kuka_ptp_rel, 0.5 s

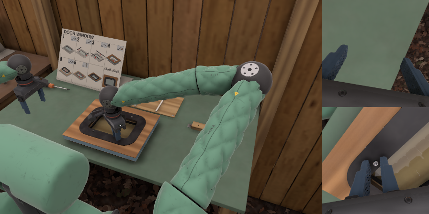R joints 121 30 -112 126 -71 70 -44, 556 -6 71, 0 0 -100, 74 68 0, 17. L joints 112 70 -99 118 -79 96 -54, 642 396 122, 0 0 -100, -98 22 0, 88. Torso joints 489. Base. Camera -175 -299 870, 76 11 -64, 14 -99 1

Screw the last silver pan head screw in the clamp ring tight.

R: PTP_REL {A1 -5.22, A2 1.59, A3 5.60, A4 0.01, A5 -2.47, A6 4.77, A7 -58.52}
R: GRIP(0.0)
L: PTP_REL {A1 0.06, A2 0.00, A3 0.03, A4 -0.02, A5 0.06, A6 0.06, A7 -0.01}
SET_torso({t1 -0.9})
